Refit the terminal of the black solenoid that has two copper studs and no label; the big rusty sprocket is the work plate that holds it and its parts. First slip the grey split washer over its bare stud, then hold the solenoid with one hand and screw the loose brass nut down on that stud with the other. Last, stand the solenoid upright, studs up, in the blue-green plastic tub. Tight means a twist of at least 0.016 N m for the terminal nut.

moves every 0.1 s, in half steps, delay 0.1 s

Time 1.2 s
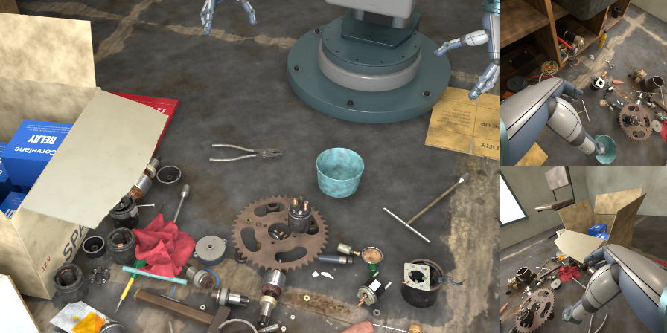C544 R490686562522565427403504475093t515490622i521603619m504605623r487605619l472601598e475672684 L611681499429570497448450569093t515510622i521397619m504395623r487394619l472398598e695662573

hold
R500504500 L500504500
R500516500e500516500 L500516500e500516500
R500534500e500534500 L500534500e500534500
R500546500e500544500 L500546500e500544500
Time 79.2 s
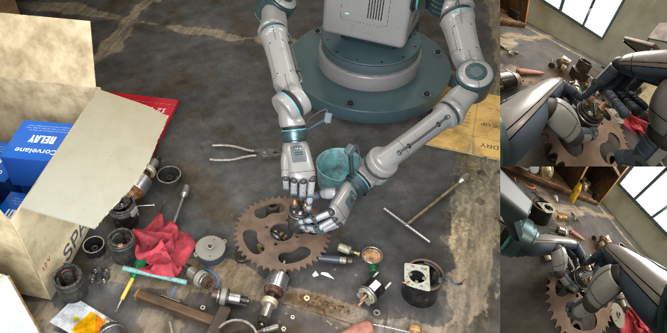C544 R531755483500600496510496401051t515500622i516596621m506536587r491531578l482532570e518692593 L531764474408539505505500600049t515486623i521422623m505422623r488425620l472429607e642723547

R479498512
R489498519e469486515
R500496520i500498501
R509498522
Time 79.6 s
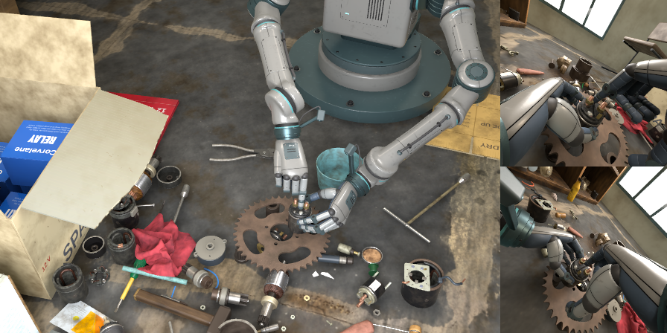C544 R527755486500600496510496401050t515500622i515595621m506536587r491531578l482532570e513690595 L531764474408539505505500600049t515486623i521422623m505422623r487425620l472429607e642723547

R518498516
R522502507
R524504498i501501500
R520504490
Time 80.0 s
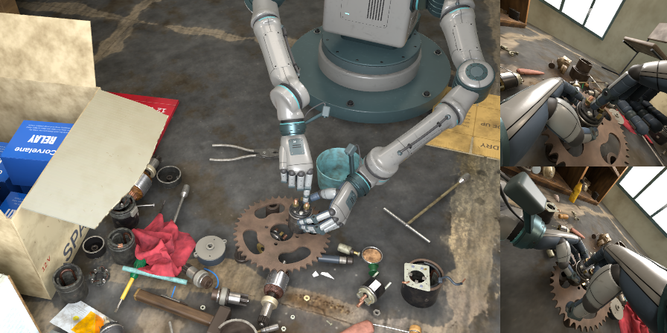C544 R531755489500600496510496401049t515500622i515593622m506536587r491531578l482532570e511686597 L531764474408539505505500600049t515486623i521422623m505422623r487425620l472429607e642723547

R511502481i501503499
R501502476
R491502478i500504499
R482502484i499503499
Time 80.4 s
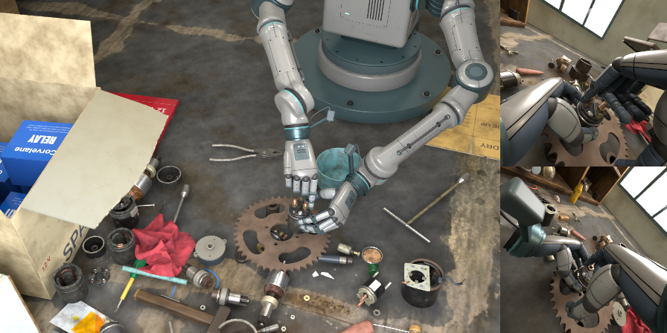C544 R533755484500600496510496401050t515500622i516594621m506536587r491531578l482532570e516690594 L531764474408539505505500600049t515486623i521422623m505422623r487425620l472429607e642723547

R476500495
R478498503
R480496510
R487498518i499497501
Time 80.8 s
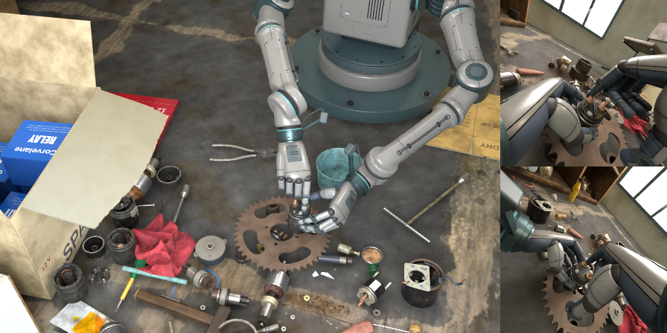C544 R528755484500600496510496401051t515500622i515598620m506536587r491531578l482532570e516692594 L531764474408539505505500600049t515486623i521422623m505422623r487425620l472429607e642723547

R499496522i500497501
R509498522
R518500516
R523502509
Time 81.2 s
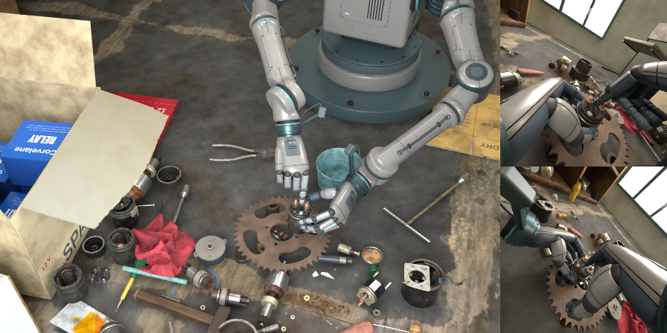C544 R528755488500600496510496401050t515500622i515595621m506536587r491531578l482532570e512687597 L531764474408539505505500600049t515486623i521422623m505422623r487425620l472429607e642723547

R526504499
R521504488i501501500
R510504480
R501502476i500504499
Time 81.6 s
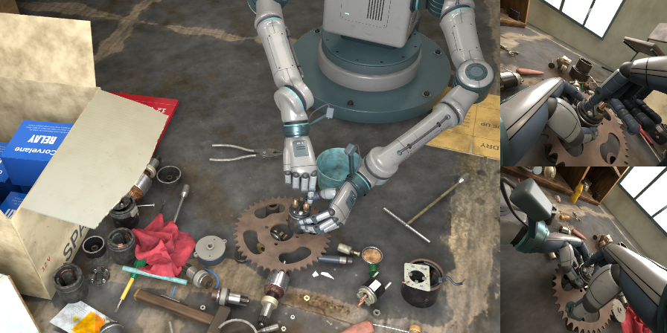C544 R533755487500600496510496401049t515500622i516592622m506536587r491531578l482532570e514686596 L531764474408539505505500600049t515486623i521422623m505422623r487425620l472429607e642723547

R490502480
R482500484
R478500493
R478500503
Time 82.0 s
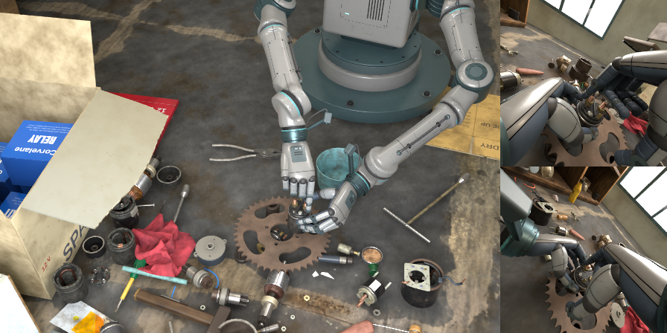C544 R531755483500600496510496401051t515500622i516597621m506536587r491531578l482532570e518692593 L531764474408539505505500600049t515486623i521422623m505422623r487425620l472429607e642723547

R479498512
R487498518
R500498520i500497501e473482517
R509498522
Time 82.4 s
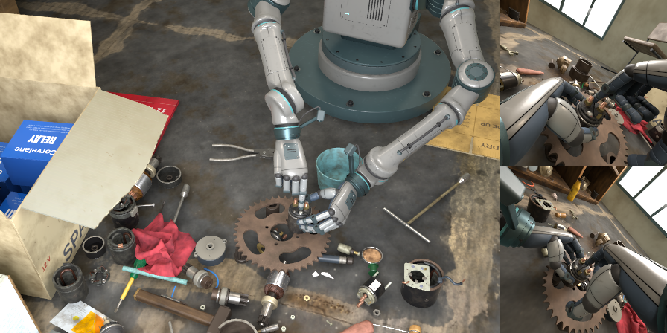C544 R527755486500600496510496401050t515500622i515596621m506536587r491531578l482532570e514690595 L531764474408539505505500600049t515486623i521422623m505422623r487425620l472429607e642723547

R518498516i500499500
R524502508
R524502498
R518504489
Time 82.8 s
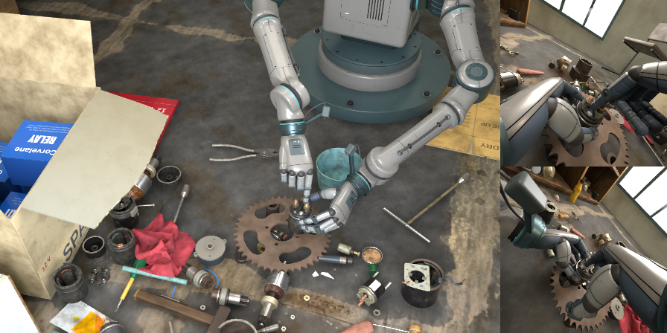C544 R531755489500600496510496401049t515500622i515593621m506536587r491531578l482532570e511686597 L531764474408539505505500600049t515486623i521422623m505422623r487425620l472429607e642723547

R513502479
R502502477i500505499
R490502480i500504499
R482502484
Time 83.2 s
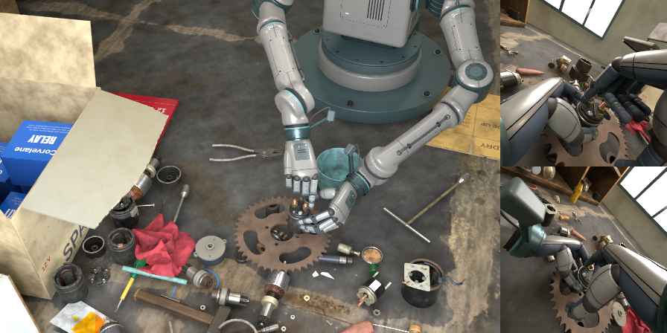C544 R533755485500600496510496401050t515500622i516594621m506536587r491531578l482532570e516690594 L531764474408539505505500600049t515486623i521422623m505422623r487425620l472429607e642723547

R486500485
R497500488
R500502493i499499500
Ri500498501
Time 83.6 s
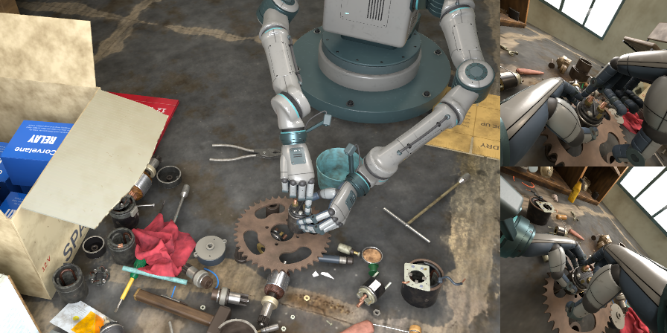C544 R531755482500600496510496401051t515500622i516596621m506536587r491531578l482532570e519694593 L531764474408539505505500600049t515486623i521422623m505422623r487425620l472429607e642723547

hold
hold
R491498506
R481496513
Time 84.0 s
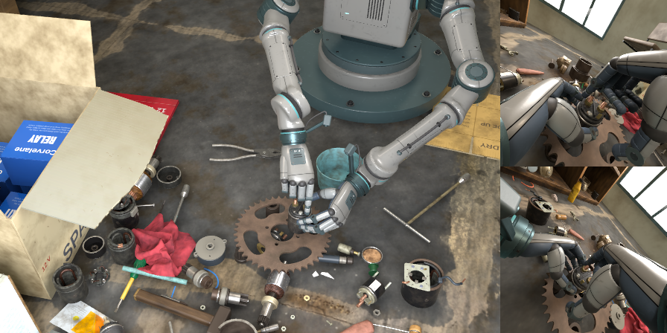C544 R531755482500600496510496401050t515500622i516595621m506536587r491531578l482532570e520695592 L531764474408539505505500600049t515486623i521422623m505422623r487425620l472429607e642723547

R480496517
R489498522
R499498524
R509498522
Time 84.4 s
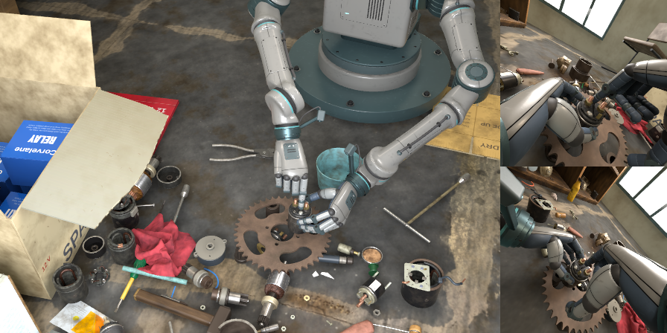C544 R527755486500600496510496401050t515500622i516595621m506536587r491531578l482532570e514690595 L531764474408539505505500600049t515486623i521422623m505422623r487425620l472429607e642723547

R517500515
R524502508
R526504499
R521504488
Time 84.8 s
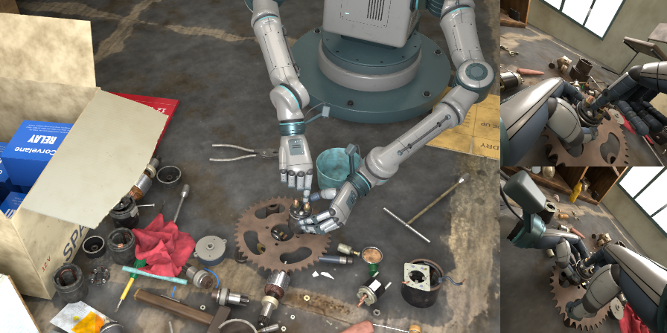C544 R531755489500600496510496401049t515500622i515593621m506536587r491531578l482532570e512686597 L531764474408539505505500600049t515486623i521422623m505422623r487425620l472429607e642723547

R510506480
R501506478i499504499
R490502480i499503499
R482498484i499503499
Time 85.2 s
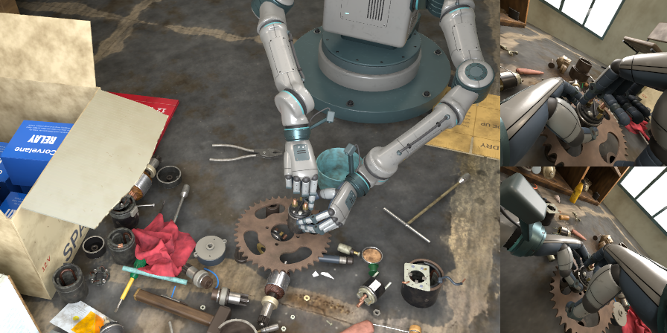C544 R533756485500600496510496401050t515500622i516594621m506536587r491531578l482532570e516690594 L531764474408539505505500600049t515486623i521422623m505422623r487425620l472429607e642723547

R476496492
R476496502
R482496511i499498500
R490498517
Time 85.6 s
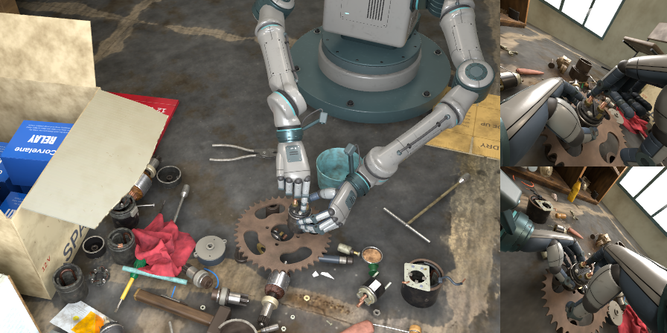C544 R528755484500600496510496401051t515500622i515597621m506536587r491531578l482532570e517692594 L531764474408539505505500600049t515486623i521422623m505422623r487425620l472429607e642723547

R499498522i500498501e471482516
R509500522
R518498516
R521502508i501500500
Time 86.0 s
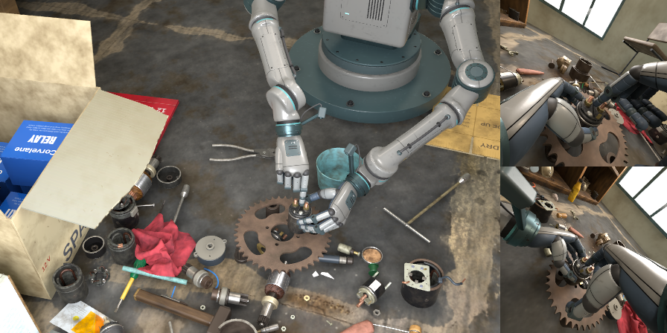C544 R528755488500600496510496401050t515500622i514595621m506536587r491531578l482532570e511688597 L531764474408539505505500600049t515486623i521422623m505422623r487425620l472429607e642723547

R524504498
R521506488
R511504481
R501504478i500504499
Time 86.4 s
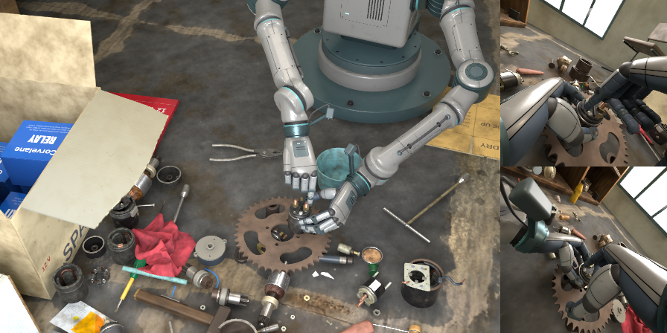C544 R533755487500600496510496401049t515500622i516592622m506536587r491531578l482532570e513687596 L531764474408539505505500600049t515486623i521422623m505422623r487425620l472429607e642723547

R491502478i500503499
R482500484
R478498493
R476494502i499500500
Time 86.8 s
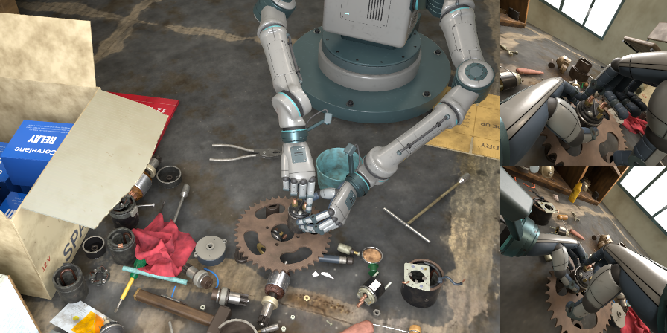C544 R531755483500600496510496401051t515500622i516597621m506536587r491531578l482532570e517693593 L531764474408539505505500600049t515486623i521422623m505422623r487425620l472429607e642723547

R479496512i499498500
R487498518
R500498520
R509500522
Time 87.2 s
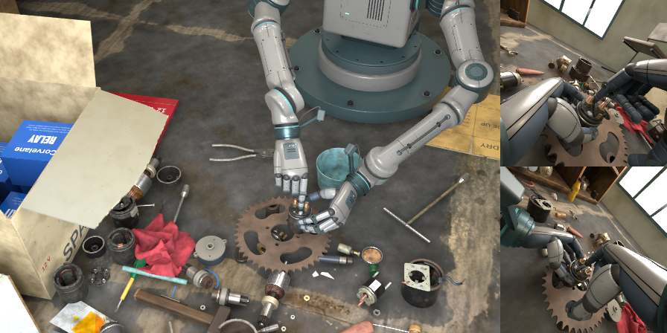C544 R527755486500600496510496401050t515500622i515595621m506536587r491531578l482532570e513691595 L531764474408539505505500600049t515486623i521422623m505422623r487425620l472429607e642723547

R517500517i500499501
R524500508i500495502
R524502498i501497501
R521506488i501501500
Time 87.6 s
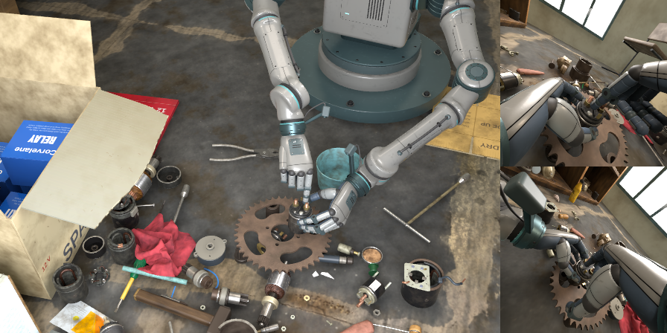C544 R531755489500600496510496401049t515500622i515592622m506536587r491531578l482532570e512686597 L531764474408539505505500600049t515486623i521422623m505422623r487425620l472429607e642723547

R511506481
R502504477i500505499
R490502480
R482500484i499503499
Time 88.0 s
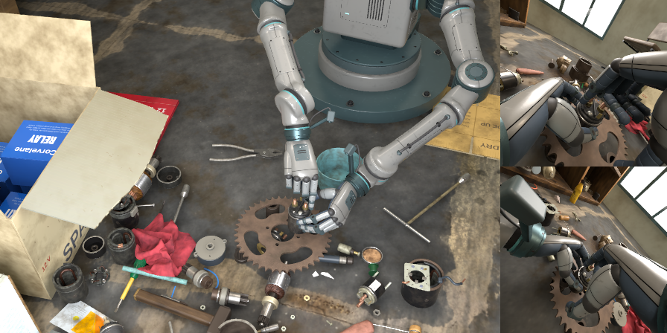C544 R533756484500600496510496401049t515500622i516594621m506536587r491531578l482532570e516690594 L531764474408539505505500600049t515486623i521422623m505422623r487425620l472429607e642723547

R480498490
R486500495
R502500494i499499500
R519502494i500498500
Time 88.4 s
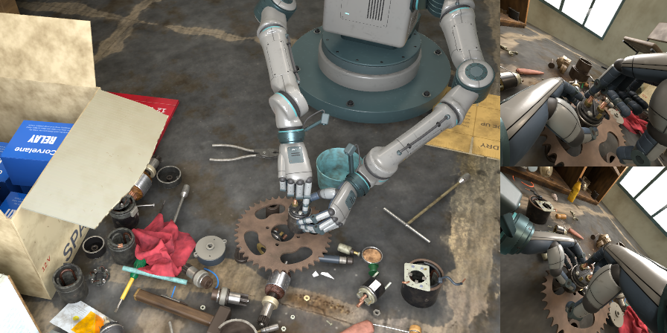C544 R530755482500600496510496401051t515500622i515596621m506536587r491531578l482532570e518693593 L531764474408539505505500600049t515486623i521422623m505422623r487425620l472429607e642723547

R520502500 Lt501467488r501508499
R515502506
R510500507i500499501
R502500504i500498501
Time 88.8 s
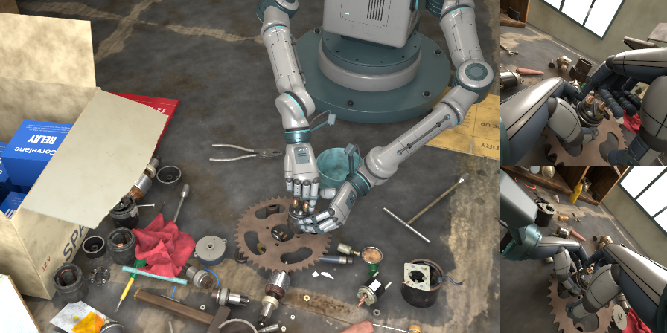C544 R533756483500600496510496401050t515500622i515594621m506536587r491531578l482532570e519693593 L531764474408539505505500600049t515486623i521422623m505422623r488425620l472429607e642723547

Ri500500501
Ri500501500
R498500499
R495500494
R490500490
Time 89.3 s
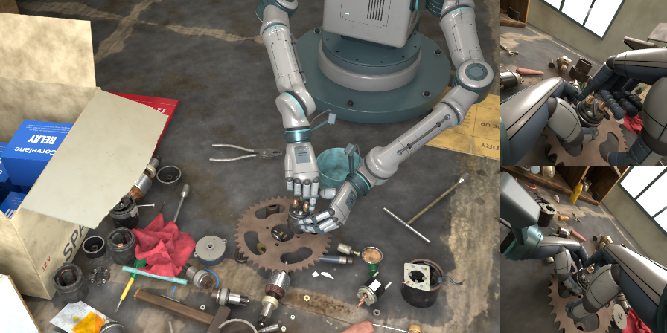C544 R533756483500600496510496401050t515500622i515594621m506536587r491531578l482532570e519692593 L531764474408539505505500600049t515486623i521422623m505422623r488425620l472429607e642723547

R483500493
R481502496
R484500498
R492500504
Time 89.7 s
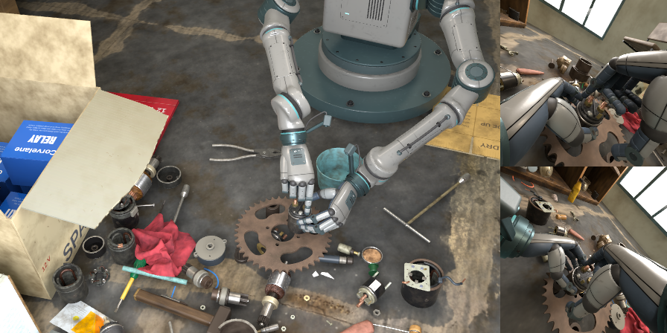C544 R530756481500600496510496401050t515500622i515595621m506536587r491531578l482532570e520695592 L531764474408539505505500600049t515486623i521422623m505422623r488425620l472429607e642723547

R496500505
R499500504
R499498504
R498498506
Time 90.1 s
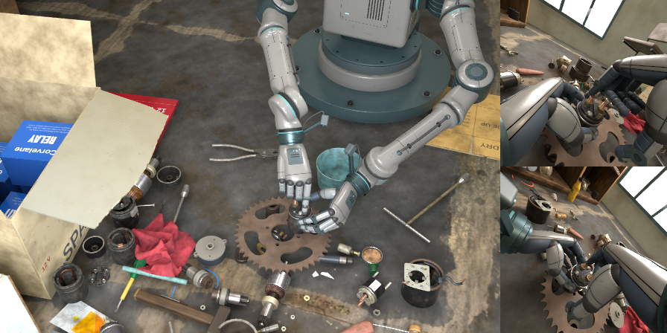C544 R529756482500600496510496401050t515500622i515595621m506536587r491531578l482532570e519694593 L531764474408539505505500600049t515486623i521422623m505422623r488425620l472429607e642723547

R500500507
hold
R498502503
Ri500498501
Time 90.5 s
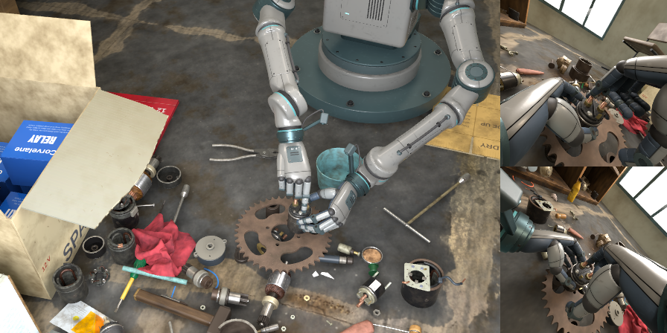C544 R529755483500600496510496401051t515500622i515596621m506536587r491531578l482532570e517692594 L531764474408539505505500600049t515486623i521422623m505422623r488425620l472429607e642723547

Ri500497501
hold
Ri501496501
hold
Ri501496501
Ri501496501
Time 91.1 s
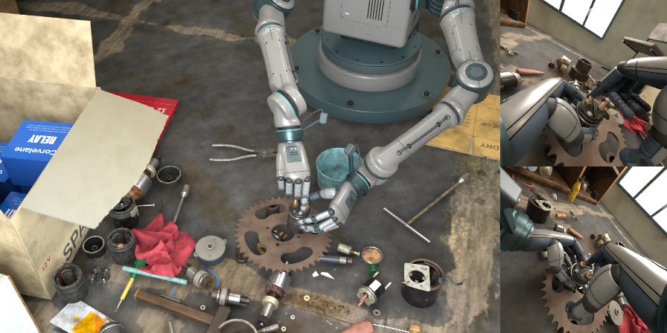C544 R528755483500600496510496401051t515500622i515596621m506536587r491531578l482532570e516692594 L531764474408539505505500600049t515486623i521422623m505422623r488425620l472429607e642723547

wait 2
R501500498i501495501
R502502494
R506504492
R510504493i500496501
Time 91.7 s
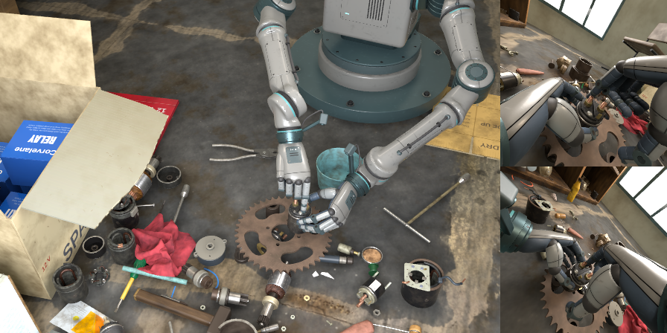C544 R529755483500600496510496401049t515500622i516593621m506536587r491531578l482532570e517693593 L531764474408539505505500600049t515486623i521422623m505422623r488425620l472429607e642723547

Ri500498501
R503502502
R501500506
R501500506i500498500
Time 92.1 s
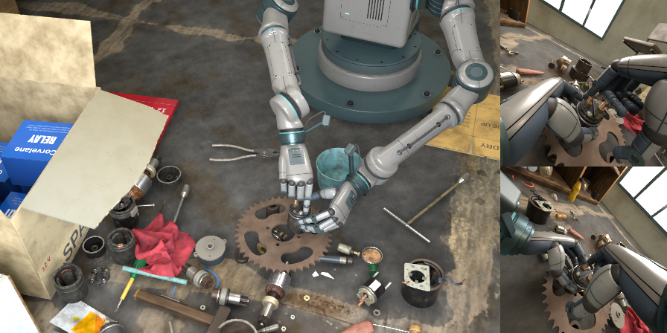C544 R530756482500600496510496401049t515500622i515594621m506536587r491531578l482532570e519694593 L531764474408539505505500600049t515486623i521422623m505422623r488425620l472429607e642723547

R498502506i501498500e488498506 Lt502467488m499514496r501509498
R498502506e486502505
R498502506
R498500503 Li499522496m500513497r501507499
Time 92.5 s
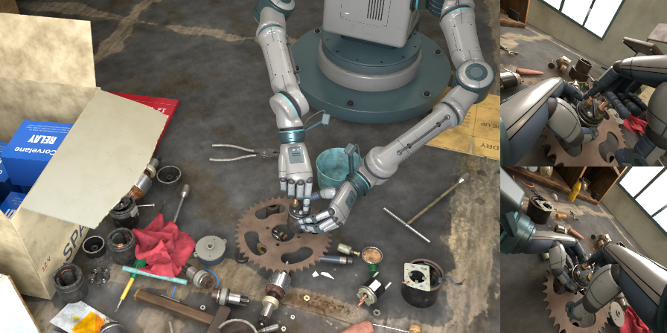C544 R530756483500600496510496401051t515500622i515596621m506536587r491531578l482532570e517693593 L531764474408539505505500600049t515486623i521422623m504422623r488425620l472429607e642723547

R493500502
R493502502i500495501
Ri500494501
hold
